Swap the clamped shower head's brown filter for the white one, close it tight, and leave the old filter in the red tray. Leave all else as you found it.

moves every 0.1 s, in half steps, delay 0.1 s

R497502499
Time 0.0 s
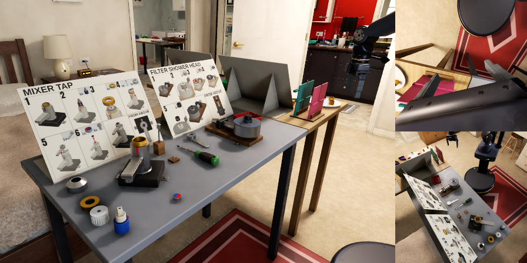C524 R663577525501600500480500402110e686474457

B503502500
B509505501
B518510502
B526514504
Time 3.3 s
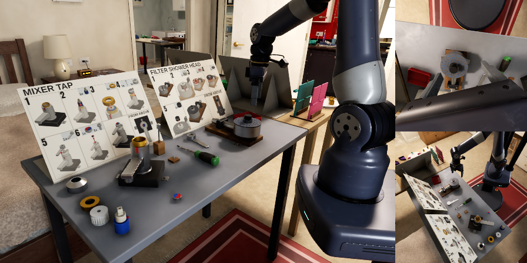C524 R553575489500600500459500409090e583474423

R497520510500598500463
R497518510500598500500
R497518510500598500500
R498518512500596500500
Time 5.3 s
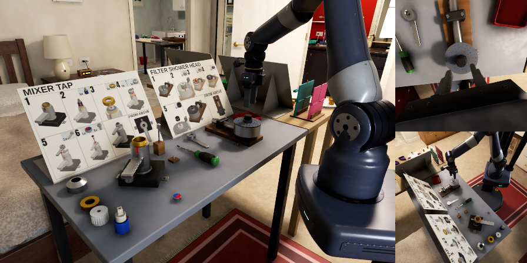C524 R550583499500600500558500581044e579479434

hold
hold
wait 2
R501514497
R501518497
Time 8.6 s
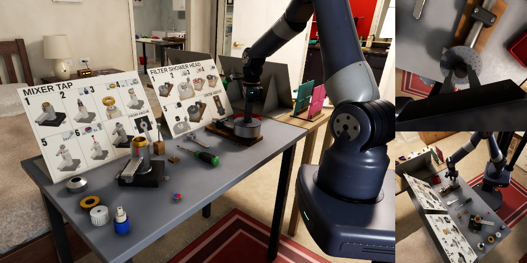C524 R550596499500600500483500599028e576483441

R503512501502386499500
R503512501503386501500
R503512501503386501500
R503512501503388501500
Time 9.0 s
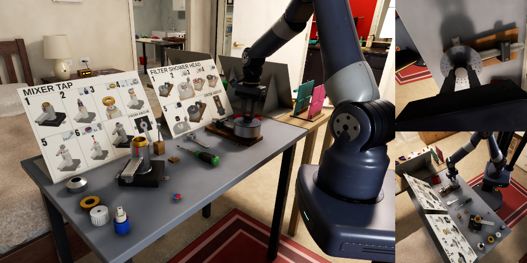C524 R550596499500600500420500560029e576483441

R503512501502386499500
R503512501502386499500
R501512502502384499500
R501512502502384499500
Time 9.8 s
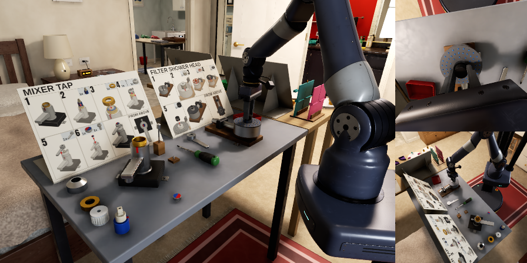C524 R550596499500600500453500411028e576483440

R503512501502386499500
R501512502502386499500
R501512502502386499500
R501512502503386501500
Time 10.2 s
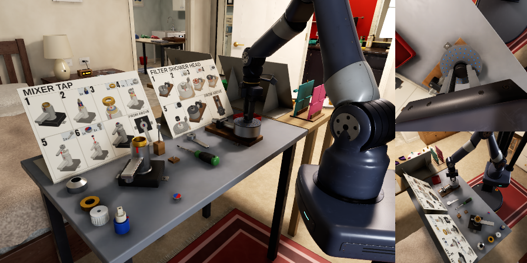C524 R550595500500600499547499412028e576483441

R503512501503386501500
R503512501503388501500
R502512499503412501500
R502512499503456501500
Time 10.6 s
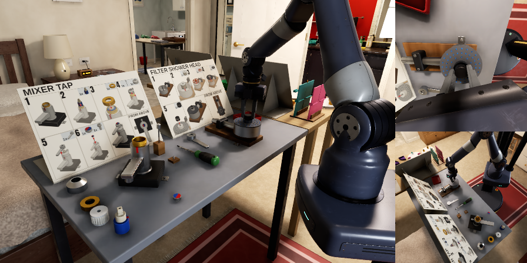C524 R550595500500600499597500476028e576483441

hold
hold
R502512499500500500515
R502512499500500500510
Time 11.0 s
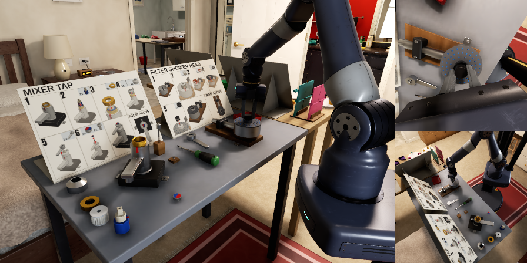C524 R550595500500600500599500487028e576483440

hold
R500510500
R500510500500508500500
R500512500500548500500
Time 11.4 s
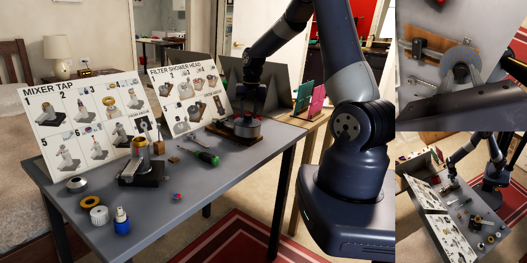C524 R550595500500600500599500487038e576483441

R499512498500590500500
R499512498500610500500
R500510500500614500500
R502512499500614500500
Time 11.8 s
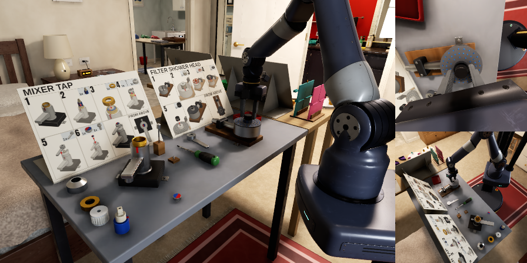C524 R550596500500600500569500428038e576483441

R502512499500614500500
R499512498498612501500
R499510498498614501500
R500510500500614500500
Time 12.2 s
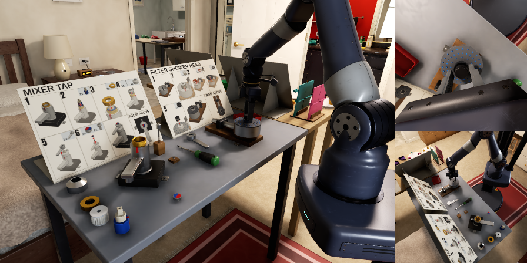C524 R550596500500600500500500400038e576483441

R502512499500612500500
R502512499500614500500
R500512500500612500500
R499510498498614501500
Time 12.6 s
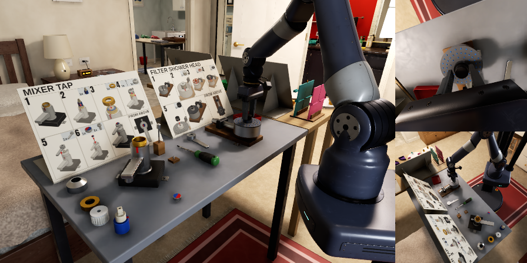C524 R550596500500600500424500435038e576483441

R499512498498614501500
R500512500500614500500
R500512500500614500500
R502510499500612500500
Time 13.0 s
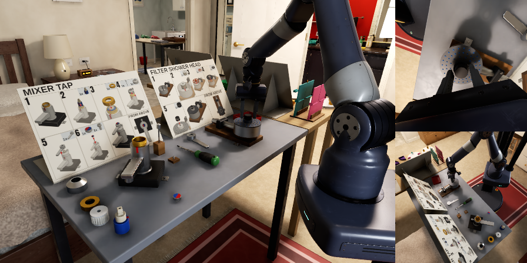C524 R550596500500600500404500527038e576483441

R502510499500616500500
R499512498498616501500
R499512498498614501500
R500512500500612500500
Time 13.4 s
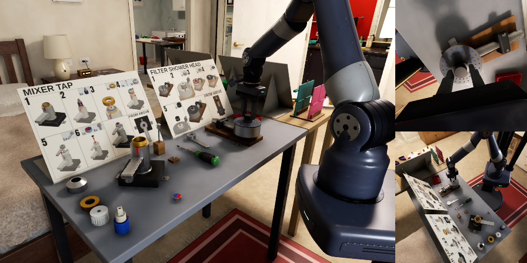C524 R550596500500600500449500586038e576483441

R500510500500612500500
R501510497500612500500
R502512499500606500500
R500512500500568500500
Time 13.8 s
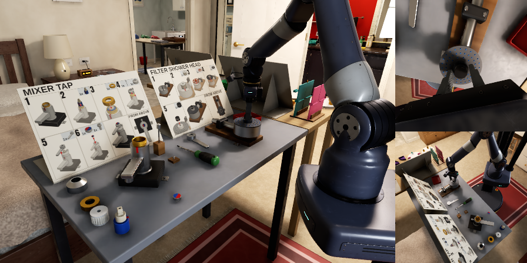C524 R550596500500600500541500591038e576483441

R500512500500522500500
hold
hold
R499510498500500500481
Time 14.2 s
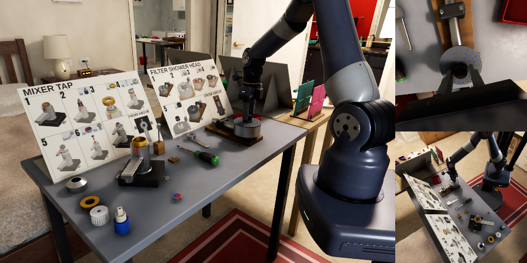C524 R550596500500600500558500581038e576483441

hold
hold
hold
R503512501500474500500
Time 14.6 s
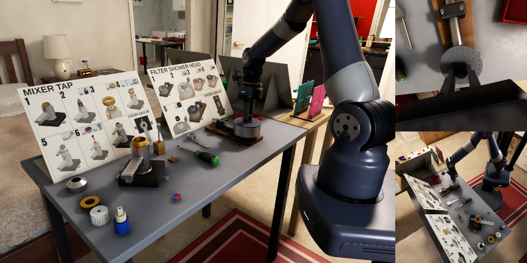C524 R550596499500600500558500581028e576483441

R503512501500428500500
R503512501502396499500
R502512499502386499500
R502512499502384499500
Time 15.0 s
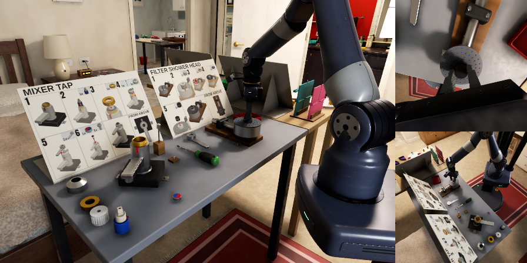C524 R550596499500600500506500600028e576483441

R503512501503384501500
R503512501503386501500
R503512501503386501500
R503512501503384501500
